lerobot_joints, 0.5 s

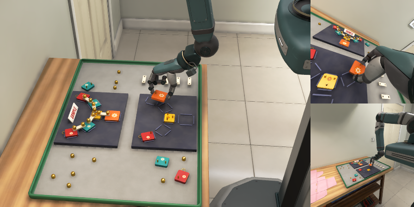R joints 5 65 127 -56 17, 484 -11 70, 14 17 -98, 95 -32 8, 27, tips 15 17 125, 15 74 126, 6 45 63. Torso joints 875. Base. Camera 392 1045 945, 8 -75 -66, -100 -10 -1
{"j1.pos": 4.7, "j2.pos": 65.5, "j3.pos": 127.0, "j4.pos": -55.5, "j5.pos": 17.3, "grip.pos": 28, "thumb_x.pos": 15.4, "thumb_y.pos": 17.5, "thumb_z.pos": 124.6, "index_x.pos": 15.1, "index_y.pos": 73.9, "index_z.pos": 125.6, "middle_x.pos": 6.2, "middle_y.pos": 45.4, "middle_z.pos": 62.9, "t1.pos": 875.1, "forward.pos": 0.0, "left.pos": 0.0, "turn_left.pos": 0.0}

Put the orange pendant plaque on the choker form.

{"j1.pos": -5.6, "j2.pos": 72.2, "j3.pos": 135.6, "j4.pos": -71.0, "j5.pos": 13.9, "grip.pos": 13, "thumb_x.pos": 15.3, "thumb_y.pos": 26.6, "thumb_z.pos": 123.6, "index_x.pos": 16.1, "index_y.pos": 64.8, "index_z.pos": 124.3, "middle_x.pos": 6.3, "middle_y.pos": 45.6, "middle_z.pos": 62.6, "t1.pos": 875.1, "forward.pos": 0.0, "left.pos": 0.0, "turn_left.pos": 0.0}
